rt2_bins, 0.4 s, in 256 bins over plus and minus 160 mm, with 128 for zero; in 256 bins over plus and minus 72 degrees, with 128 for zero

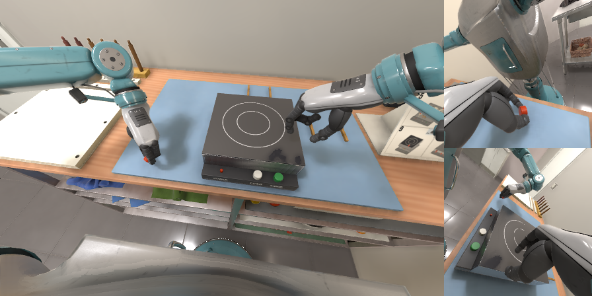R 405 -141 140, 5 -2 -100, 38 93 0, 21, tips 15 22 124, 15 72 125, 6 43 75. L 350 233 47, -18 14 -97, 63 78 0, 9, tips 16 -29 124, 16 -61 125, 7 -45 63. Base. Camera 169 9 391, 57 7 -82, 13 -99 0

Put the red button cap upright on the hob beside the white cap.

0 128 128 128 128 128 128 199 128 128 128 128 128 128 128 128 128 136 120 128 110 106 136 255 128 128 128 128 128 128 128 128 128 128 128 128
